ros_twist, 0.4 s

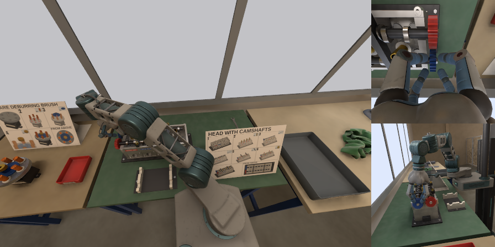R 501 500 168, 16 0 -99, 70 71 11, 40, tips 0 -29 157, 29 0 157, 0 30 157, -29 0 158. Base. Head -6 49. Camera 18 156 744, 66 -7 -75, -10 -99 0

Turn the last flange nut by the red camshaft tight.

twist: {linear: {x: 0.001, y: -0.001, z: -0.014}, angular: {x: 0.00, y: 0.00, z: 0.00}}
gripper: {position: 0.032}
thumb: {thumb_x: 0.000, thumb_y: 0.007, thumb_z: -0.002}
index: {index_x: -0.010, index_y: 0.000, index_z: -0.004}
middle: {middle_x: 0.000, middle_y: -0.012, middle_z: -0.005}
ring: {ring_x: 0.012, ring_y: 0.000, ring_z: -0.004}
cmd_vel: {linear: {x: 0.000, y: 0.000}, angular: {z: 0.000}}
head: {pan: 0.00, tilt: 0.00}
